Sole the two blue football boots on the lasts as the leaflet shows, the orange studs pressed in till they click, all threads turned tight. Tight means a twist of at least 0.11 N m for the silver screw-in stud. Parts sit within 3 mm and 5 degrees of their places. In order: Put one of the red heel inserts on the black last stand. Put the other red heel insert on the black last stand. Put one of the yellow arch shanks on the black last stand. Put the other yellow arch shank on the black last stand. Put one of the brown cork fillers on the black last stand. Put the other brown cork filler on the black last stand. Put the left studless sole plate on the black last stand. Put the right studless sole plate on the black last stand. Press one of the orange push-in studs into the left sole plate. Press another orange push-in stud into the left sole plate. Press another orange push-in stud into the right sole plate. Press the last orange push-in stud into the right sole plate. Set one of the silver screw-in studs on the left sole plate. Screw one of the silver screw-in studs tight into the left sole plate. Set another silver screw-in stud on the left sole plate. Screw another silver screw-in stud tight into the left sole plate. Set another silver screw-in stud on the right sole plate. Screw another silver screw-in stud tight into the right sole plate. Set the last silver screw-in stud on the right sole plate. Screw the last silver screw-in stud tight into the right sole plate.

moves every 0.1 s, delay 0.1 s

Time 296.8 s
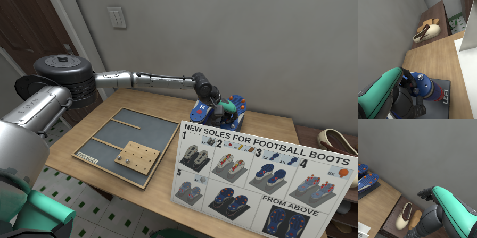C545 R613503299500600500535500594096t515488623i521606624m504606625r487607622l472604602e604488199 L538606344500600501404500470014t518474607i517433608m507456567r491460560l478460554e435539316 E520539

L500499500500457500500i500501501m499500504l500500503
L501499500500451500500i500502500m500500503r499500502
L500500499500447500500m500500502r499499502l501501503
L500499499500445500500i500501500e540506500
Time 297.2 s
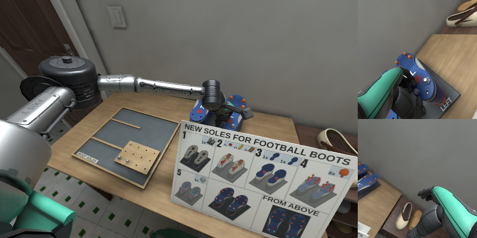C545 R613503299500600500535500594096t515488623i521606624m504606625r487607622l472604602e604488199 L537606344501600500441500420015t517474606i517432608m506457573r490460564l478460557e439540316 E520539

L500499500500444501500l500500501
L500500499500444501500e551508494
L500501498500451501500t500496500i501504500
L500499498500468502500t500495500i501505500l501501500
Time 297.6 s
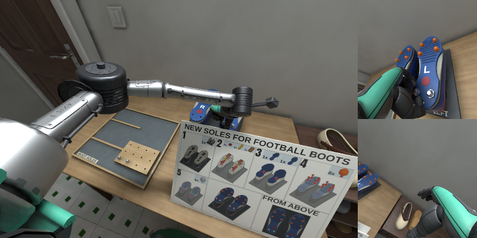C545 R613503299500600500535500594096t515488623i521606624m504606625r487607622l472604602e604488199 L537606344502600500518500402015t517474606i517432608m506457574r490460566l478460559e456543315 E520539

L499500498499484502500i501505500
L499500499500494501500i500505500
Li500505500
Lt500498500i500505500
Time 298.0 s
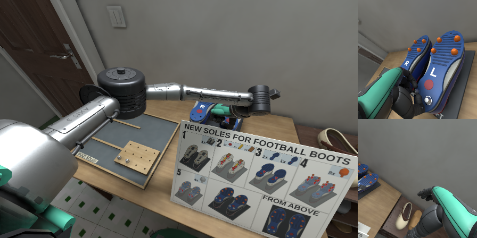C545 R613503299500600500535500594096t515488623i521606624m504606625r487607622l472604602e604488199 L537606343501600501547500412007t517469606i518438608m506457574r490460566l479461559e464545313 E520539

Lt500497500i501505500
L500500499499508500500t500500499i500502499
L500501500499529500500t501496498i501505497m500500498r500500498l500499499e474492507
L500501500500548500500t501492496i502509494m500500497r500500497l500500497
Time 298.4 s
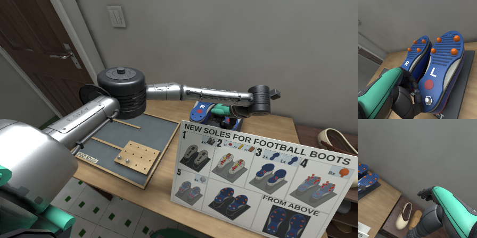C545 R613503299500600500535500594096t515488623i521606624m504606625r487607622l472604602e604488199 L537606343501600500543500410005t517468607i518441609m506457574r490460566l479461559e463545313 E520539

L500500500500555500500t501490496i502511494m500500497l501500497
L500500500500555499500m500500497r500500497l501499497e453492504
L500500500500555499500t501490495i502512494m500500497r500500497
L500500499500553500500m500500497l500500498
